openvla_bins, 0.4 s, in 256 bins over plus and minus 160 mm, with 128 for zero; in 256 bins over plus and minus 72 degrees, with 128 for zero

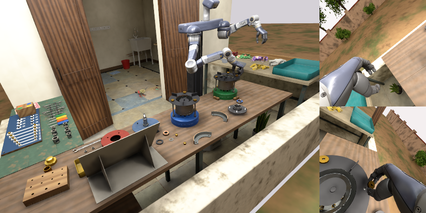R 675 -277 1570, 9 87 48, 99 -12 3, 17, tips 15 30 124, 24 61 125, 5 62 124, -10 43 56, -22 42 51. L 994 -636 1769, 9 88 47, -50 -37 79, 38, tips 15 -20 124, 24 -73 126, 6 -73 126, -10 -40 66, -21 -39 60. Base. Camera 782, -9 -88 -47

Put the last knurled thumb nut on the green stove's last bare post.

122 136 137 126 128 127 5 127 128 127 128 128 128 128 129 129 128 128 128 128 128 128 128 128 128 128 128 128 102 128 128 128 128 128 128 128 128 128 128 128 128 128 128 128 128 128 128
